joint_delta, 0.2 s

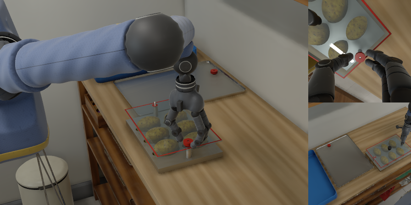R joints 126 55 -129 131 -71 9 -149, 577 -327 90, 1 0 -100, 64 -76 0, 34, tips 0 -29 177, 15 27 178, -15 27 178. Torso joints 611. Base. Camera 68 -1606 958, 27 84 -47, 94 -33 -6

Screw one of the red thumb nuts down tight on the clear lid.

R506498492500505502466499t500500500i500500500m500500500 B500500500
